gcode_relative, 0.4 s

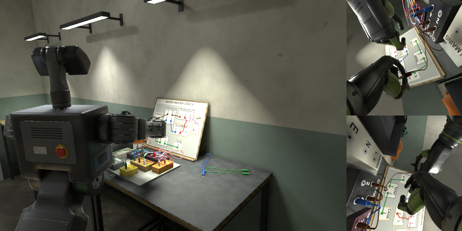R 608 -35 153, 50 -70 -51, 84 52 11, 12, tips 17 28 106, 17 67 108, 6 44 75, -10 40 66, -22 39 59. L 722 40 183, 83 -35 -44, 34 93 -11, 0, tips 18 -35 106, 20 -56 108, 7 -45 63, -10 -43 56, -22 -42 51. Base. Camera -681 -569 564, 95 22 -21, 22 -97 -4

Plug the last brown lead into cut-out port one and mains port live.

T1 G91 G1 X0.2 Y-37.4 Z26.1 A-3.2 B-2.0 C12.8 S12.3
T2 G91 G1 X-12.7 Y-5.4 Z-10.7 A1.2 B2.8 C1.0 S0.4
